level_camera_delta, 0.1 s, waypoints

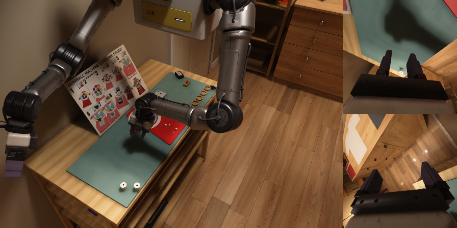R -440 627 444, -22 78 -59, -49 44 76, 94. L -143 873 793, -28 96 -4, 91 26 -33, 38. Base. Camera 999, 0 69 72, 100 0 0

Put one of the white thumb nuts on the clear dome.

R500500500500500499500 L504519385500485490500 B500499500
